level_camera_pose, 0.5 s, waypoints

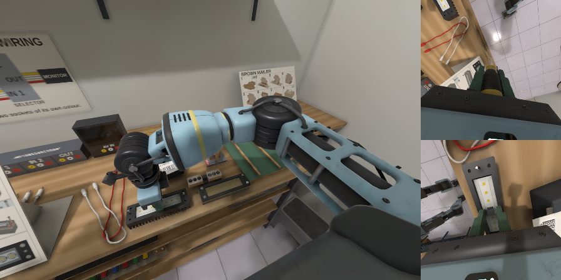R -160 420 214, 0 100 -1, -35 0 94, 25. L -381 211 18, 0 100 1, -24 1 -97, 29. Base. Head -21 39. Camera 470, 0 63 77, 100 0 0
R460605303500600499465500594025 L405553254500600501476501403029 B500500500 E500500

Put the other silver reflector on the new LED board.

R460602303500600499465501594025 L405553254500600501476501403000
